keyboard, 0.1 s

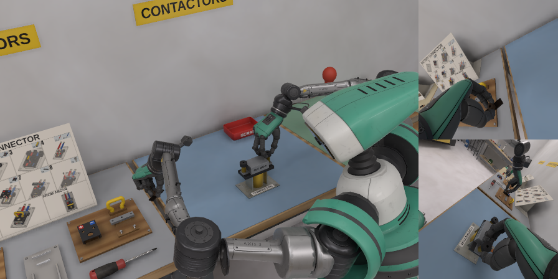R 132 776 1186, -1 100 1, -88 0 -48, 19, tips 13 29 124, 24 62 125, 6 64 125, -10 43 56, -22 42 51. L -240 773 1007, 0 100 0, 77 0 -64, 8, tips 15 -35 124, 23 -58 125, 6 -56 125, -10 -43 56, -22 -42 51. Base. Camera 896, -5 51 86, 100 9 0

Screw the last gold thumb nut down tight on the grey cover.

R> z2 thumb 0 -1 0 index 0 1 0 middle 0 1 0 L> x8
